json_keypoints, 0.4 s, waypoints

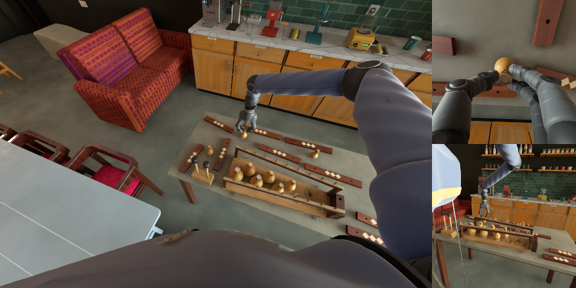R 857 -157 80, 1 0 -100, 32 95 1, 15, tips 0 -20 177, 15 18 178, -15 17 179. Base. Camera 131 -1 935, 57 3 -82, 5 -100 0
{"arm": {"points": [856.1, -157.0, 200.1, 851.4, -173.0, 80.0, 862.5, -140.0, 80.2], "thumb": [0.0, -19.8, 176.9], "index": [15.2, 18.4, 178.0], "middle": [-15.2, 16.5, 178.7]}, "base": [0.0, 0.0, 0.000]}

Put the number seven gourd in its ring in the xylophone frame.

{"arm": {"points": [856.1, -157.1, 207.9, 853.7, -166.1, 87.8, 860.0, -147.2, 87.9], "thumb": [0.0, -8.1, 171.6], "index": [15.2, 11.3, 174.8], "middle": [-15.2, 7.5, 175.0]}}
